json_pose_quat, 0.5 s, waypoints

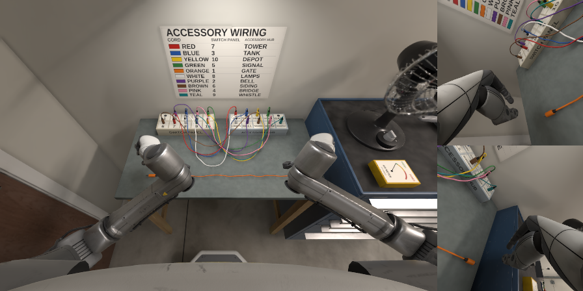R 484 -373 137, -1 -57 -82, 97 -21 14, 5, tips 16 35 134, 17 66 136, 6 47 81, -11 43 71. L 480 267 128, -1 57 -82, -97 -21 -14, 5, tips 16 -35 134, 17 -66 136, 7 -47 80, -11 -43 71. Base. Head 0 54. Camera 126 -1 703, 58 0 -81, 0 -100 0
{"right": {"position": [0.484, -0.373, 0.137], "rotation": [0.237, 0.757, 0.580, -0.186], "gripper": 0.005, "thumb": [0.016, 0.035, 0.134], "index": [0.017, 0.066, 0.136], "middle": [0.006, 0.047, 0.081], "ring": [-0.011, 0.043, 0.071]}, "left": {"position": [0.480, 0.267, 0.128], "rotation": [0.235, -0.755, 0.584, 0.186], "gripper": 0.005, "thumb": [0.016, -0.035, 0.134], "index": [0.017, -0.066, 0.136], "middle": [0.007, -0.047, 0.080], "ring": [-0.011, -0.043, 0.071]}, "base": [0.000, 0.000, 0.000], "head": [0.002, 0.949]}

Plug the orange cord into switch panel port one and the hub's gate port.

{"right": {"position": [0.471, -0.383, 0.041], "rotation": [0.353, 0.615, 0.610, -0.354], "index": [0.016, 0.066, 0.136], "ring": [-0.011, 0.043, 0.072]}, "left": {"position": [0.471, 0.265, 0.042], "rotation": [0.352, -0.612, 0.613, 0.355], "thumb": [0.016, -0.036, 0.134]}, "head": [0.004, 0.948]}
